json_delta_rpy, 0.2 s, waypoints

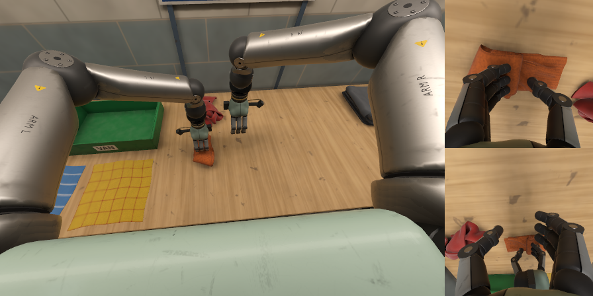R 570 -108 145, 0 -1 -100, -100 -2 0, 55, tips 0 -37 145, 23 36 147, 0 35 147, -23 36 147. L 546 58 44, 0 1 -100, 100 4 0, 28, tips 0 24 145, 23 -22 146, 0 -22 147, -23 -22 146. Base. Head -5 57. Camera 126 -6 649, 54 -5 -84, -9 -100 0

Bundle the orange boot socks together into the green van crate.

{"right": {"position": {"x": -0.1, "y": 0.0, "z": 0.1}, "thumb": {"thumb_x": 0.0, "thumb_y": -0.4, "thumb_z": 0.0}, "index": {"index_x": 0.0, "index_y": 0.4, "index_z": 0.0}, "middle": {"middle_x": 0.0, "middle_y": -0.4, "middle_z": 0.0}, "ring": {"ring_x": 0.0, "ring_y": -0.5, "ring_z": 0.0}}, "left": {"position": {"x": 4.2, "y": -0.7, "z": 23.8}, "rotation": {"roll": -0.1, "pitch": -0.3, "yaw": -0.7}, "grip": 0.26, "thumb": {"thumb_x": 0.0, "thumb_y": 2.0, "thumb_z": 0.0}, "index": {"index_x": 0.0, "index_y": -2.6, "index_z": 0.0}, "middle": {"middle_x": 0.0, "middle_y": -1.9, "middle_z": 0.0}, "ring": {"ring_x": 0.0, "ring_y": -1.9, "ring_z": 0.0}}, "base": {"forward": 0.0, "left": -0.2, "turn_left": 0.0}, "head": {"pan": 0.1, "tilt": 0.0}}
